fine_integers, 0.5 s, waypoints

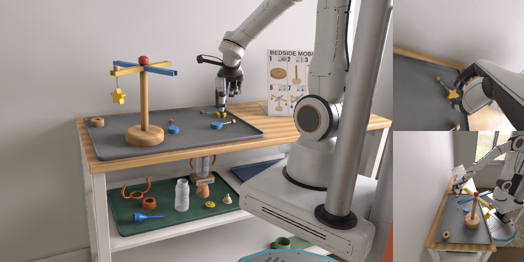R 563 -179 49, 0 0 -100, 64 -77 0, 37, tips 21 37 176, 33 96 178, 9 95 177, -14 57 94, -30 55 84. Camera -208 819 431, 62 -69 -36, -73 -68 4
56318,-17948,4942,29544,10669,7,3674,2099,3737,17626,3341,9566,17777,921,9515,17748,-1404,5696,9384,-3040,5545,8439

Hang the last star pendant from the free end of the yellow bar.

56262,-17879,2852,29537,10670,12,3017,2099,4137,17626,3341,9166,17777,921,9115,17748,-1410,5714,9416,-2976,5547,8351
